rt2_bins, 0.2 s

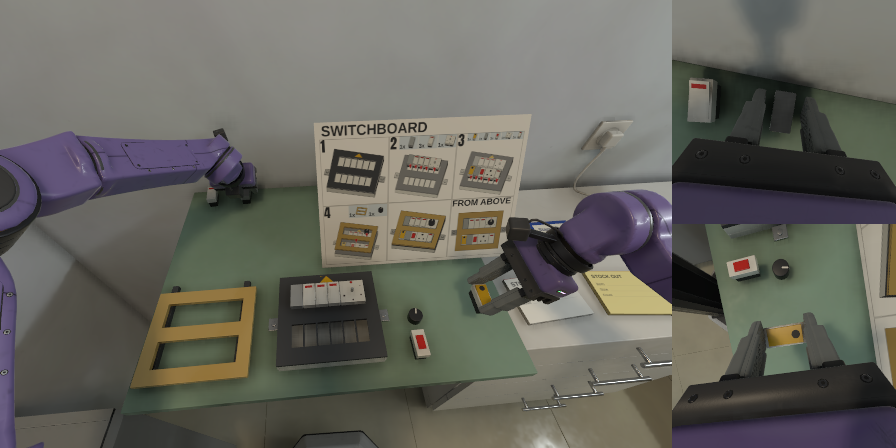R 352 -271 96, 1 50 -87, 100 0 1, 44. L 713 199 37, 55 2 -84, 5 -100 0, 41. Base. Camera 128 -5 554, 65 -4 -76, -6 -100 0

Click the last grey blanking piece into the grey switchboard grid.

0 128 128 128 128 128 128 163 128 128 128 128 128 128 251 128 128 128
